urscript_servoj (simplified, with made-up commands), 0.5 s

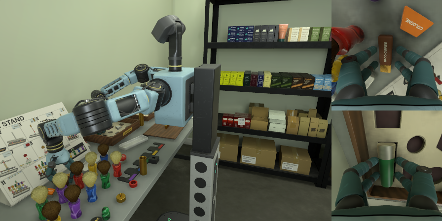R joints 97 5 -119 67 -78 63 60, 553 -10 38, 12 0 -99, -99 2 -12, 33, tips 19 -24 131, 19 25 131, -19 25 131, -19 -24 131. L joints 107 83 -127 105 -89 73 53, 391 421 22, -7 -5 -100, 83 55 -8, 38, tips 19 27 131, 19 -27 132, -19 -27 132, -19 27 131. Torso joints 700. Base. Camera -285 983 553, 35 -89 -30, -93 -36 -1
right: servoj([1.6901, 0.0792, -2.0777, 1.1636, -1.3589, 1.1064, 1.0550])
right: rq_move(179)
right: set_thumb([0.019, -0.024, 0.131])
right: set_index([0.019, 0.025, 0.131])
right: set_middle([-0.019, 0.025, 0.131])
right: set_ring([-0.019, -0.024, 0.131])
left: servoj([1.8614, 1.4556, -2.2088, 1.8246, -1.5582, 1.2703, 0.9298])
left: rq_move(169)
left: set_thumb([0.019, 0.027, 0.131])
left: set_index([0.019, -0.027, 0.132])
left: set_middle([-0.019, -0.027, 0.132])
left: set_ring([-0.019, 0.027, 0.131])
set_torso([0.700])
set_base([0.000, 0.000, 0.0000])

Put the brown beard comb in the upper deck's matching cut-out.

right: rq_move(170)
right: set_thumb([0.019, -0.025, 0.131])
right: set_index([0.019, 0.028, 0.131])
right: set_middle([-0.019, 0.026, 0.131])
right: set_ring([-0.019, -0.026, 0.131])
left: servoj([1.8552, 1.4600, -2.2110, 1.8213, -1.5625, 1.2627, 0.9236])
left: rq_move(196)
left: set_thumb([0.019, 0.021, 0.131])
left: set_index([0.019, -0.021, 0.132])
left: set_middle([-0.019, -0.021, 0.132])
left: set_ring([-0.019, 0.021, 0.131])
set_base([0.000, 0.000, 0.0001])
